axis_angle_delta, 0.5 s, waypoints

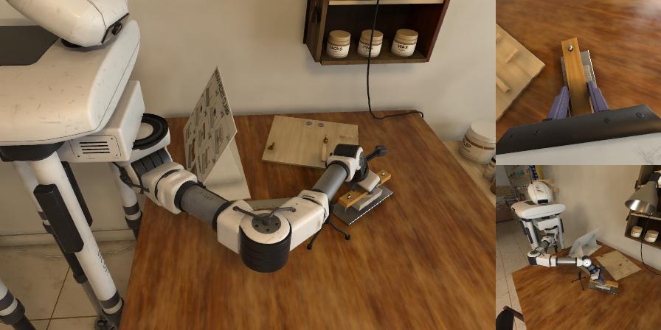R 844 102 875, 49 35 -80, 57 -82 -1, 36. Base. Camera 444 -659 1616, 4 76 -65, 100 -5 0

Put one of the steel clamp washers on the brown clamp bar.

position: 0.0 0.0 1.0; rotation: 0.06 -0.10 0.99 0.5; gripper: 4.8
base: -0.1 0.0 0.0
